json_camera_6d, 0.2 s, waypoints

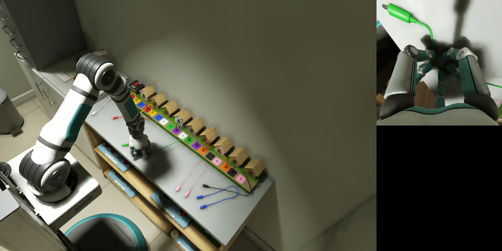R -260 144 1410, -5 64 77, 92 33 -22, 39, tips 0 -28 146, 23 -7 145, 14 20 145, -13 27 145, -24 -8 145. Base. Camera 1203, 6 -64 -77
{"arm": {"position": [-0.260, 0.144, 1.410], "rotation": [0.392, -0.695, 0.603, 0.919, 0.330, -0.216], "gripper": 0.039, "thumb": [0.000, -0.028, 0.146], "index": [0.023, -0.007, 0.145], "middle": [0.014, 0.020, 0.145], "ring": [-0.013, 0.027, 0.145], "little": [-0.024, -0.008, 0.145]}, "base": [0.000, 0.000, 0.000]}

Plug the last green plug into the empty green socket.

{"arm": {"position": [-0.250, 0.112, 1.375], "rotation": [0.395, -0.685, 0.612, 0.916, 0.339, -0.213], "gripper": 0.044, "thumb": [0.000, -0.030, 0.147], "index": [0.029, -0.009, 0.147], "middle": [0.018, 0.025, 0.147], "ring": [-0.017, 0.024, 0.147], "little": [-0.029, -0.009, 0.147]}, "base": [0.000, 0.000, 0.000]}
